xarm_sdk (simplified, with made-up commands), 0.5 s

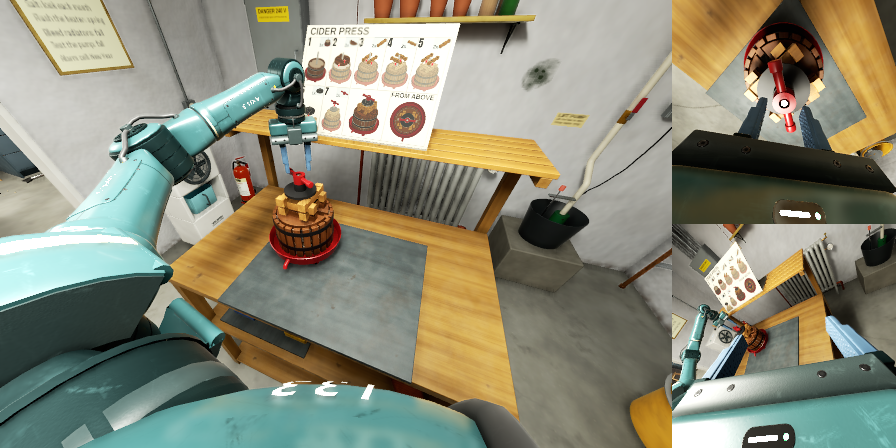R 236 -302 524, 82 46 -33, 32 -86 -39, 110. L 529 431 309, 1 0 -100, 72 -70 1, 46. Base. Head 32 40. Camera 101 44 586, 65 40 -65, 53 -85 0
right.set_servo_cartesian([236.1, -302.0, 523.6, -129.7, -59.1, -25.3])
right.set_gripper_position(850)
left.set_servo_cartesian([528.9, 430.5, 309.4, 179.7, -0.2, 45.9])
left.set_gripper_position(355)
base.move(0.0, 0.0, 0.0)
head.move(31.7, 40.4)

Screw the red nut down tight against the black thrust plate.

right.set_servo_cartesian([236.1, -301.8, 523.6, -129.8, -59.1, -25.2])
left.set_servo_cartesian([529.6, 431.4, 279.1, 180.3, 0.3, 43.4])
left.set_gripper_position(46)
